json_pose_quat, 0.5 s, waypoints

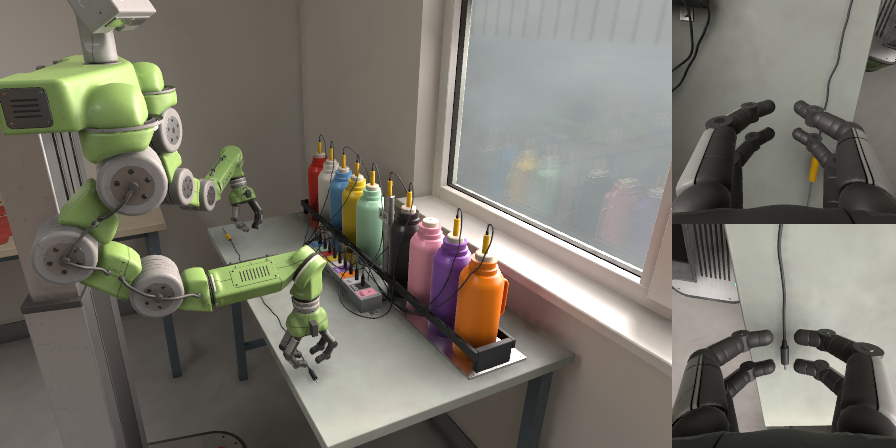R 391 -143 29, 0 0 -100, 98 18 0, 20, tips 19 -18 131, 18 18 131, -18 18 131, -18 -18 131. L 318 595 76, 16 -27 -95, -95 -29 -8, 20, tips 19 18 146, 18 -18 146, -18 -19 146, -18 19 147. Base. Camera 234 -1089 791, 22 89 -39, 97 -24 -1
{"right": {"position": [0.391, -0.143, 0.029], "rotation": [0.001, -0.642, -0.767, 0.001], "gripper": 0.020, "thumb": [0.019, -0.018, 0.131], "index": [0.018, 0.018, 0.131], "middle": [-0.018, 0.018, 0.131], "ring": [-0.018, -0.018, 0.131]}, "left": {"position": [0.318, 0.595, 0.076], "rotation": [0.061, 0.790, -0.591, 0.149], "gripper": 0.020, "thumb": [0.019, 0.018, 0.146], "index": [0.018, -0.018, 0.146], "middle": [-0.018, -0.019, 0.146], "ring": [-0.018, 0.019, 0.147]}, "base": [0.000, 0.000, 0.000]}

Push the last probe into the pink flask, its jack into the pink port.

{"right": {"thumb": [0.019, -0.018, 0.130], "index": [0.018, 0.018, 0.130], "middle": [-0.018, 0.018, 0.130]}, "left": {"position": [0.241, 0.665, 0.044], "rotation": [0.002, 0.772, -0.636, 0.001], "ring": [-0.018, 0.018, 0.147]}}
